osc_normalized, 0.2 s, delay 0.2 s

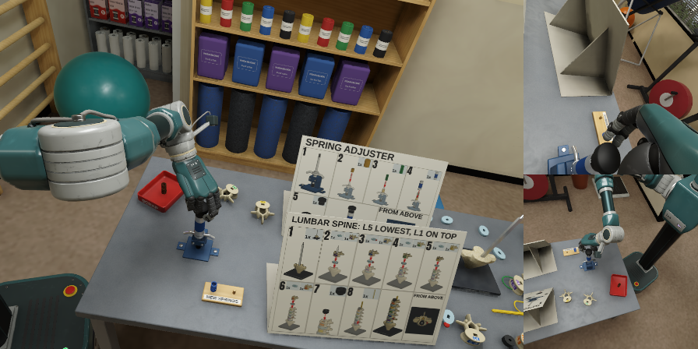R 550 -134 176, -1 1 -100, 48 -88 -1, 42, tips 15 18 125, 24 75 126, 6 75 125, -10 40 66, -22 39 60. Base. Camera 427 -709 846, 31 67 -67, 95 -27 16

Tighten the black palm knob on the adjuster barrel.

[-0.004, 0.003, 0.001, -0.006, -0.010, 0.646, 0.12, 0.000, 0.000, 0.000, 0.000, 0.000, 0.000, 0.000, 0.000, 0.000, 0.000, 0.000, 0.000, 0.000, 0.000, 0.000, 0.000, 0.000, 0.000]
